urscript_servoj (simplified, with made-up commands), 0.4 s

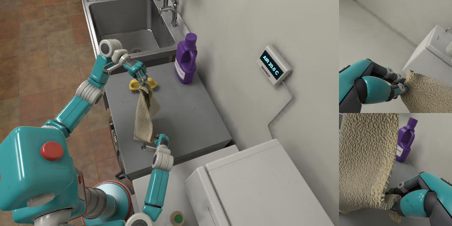R joints 92 19 -87 78 104 -40 19, 401 88 163, -26 48 -84, 75 64 14, 0, tips 10 23 83, 15 33 83, 2 34 85, -8 28 81, -18 50 72. L joints 86 46 -11 67 105 -90 -32, 392 219 380, 34 -59 -73, -39 62 -68, 0, tips 10 -26 83, 15 -34 83, 4 -34 84, -8 -28 80, -17 -30 72. Torso joints 369. Camera 301 -180 906, 23 43 -87, 94 -34 8
right: servoj([1.5985, 0.3290, -1.5152, 1.3557, 1.8079, -0.6903, 0.3377])
right: rq_move(255)
right: set_thumb([0.010, 0.023, 0.083])
right: set_index([0.015, 0.033, 0.083])
right: set_middle([0.002, 0.034, 0.085])
right: set_ring([-0.008, 0.028, 0.081])
right: set_little([-0.018, 0.050, 0.072])
left: servoj([1.5020, 0.8041, -0.1961, 1.1654, 1.8313, -1.5795, -0.5523])
left: rq_move(255)
left: set_thumb([0.010, -0.026, 0.083])
left: set_index([0.015, -0.034, 0.083])
left: set_middle([0.004, -0.034, 0.084])
left: set_ring([-0.008, -0.028, 0.080])
left: set_little([-0.017, -0.030, 0.072])
set_torso([0.369])

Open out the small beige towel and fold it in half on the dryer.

right: servoj([1.7233, 0.3550, -1.5831, 1.4054, 1.6095, -0.6279, 0.5465])
right: rq_move(254)
right: set_thumb([0.013, 0.050, 0.070])
right: set_index([0.012, 0.019, 0.076])
right: set_middle([0.004, 0.022, 0.078])
right: set_little([-0.018, 0.048, 0.072])
left: servoj([1.4147, 0.8756, -0.2130, 1.2752, 1.6417, -1.3782, -0.4466])
left: set_thumb([0.013, -0.054, 0.068])
left: set_index([0.013, -0.020, 0.076])
left: set_middle([0.003, -0.023, 0.078])
left: set_little([-0.018, -0.030, 0.072])
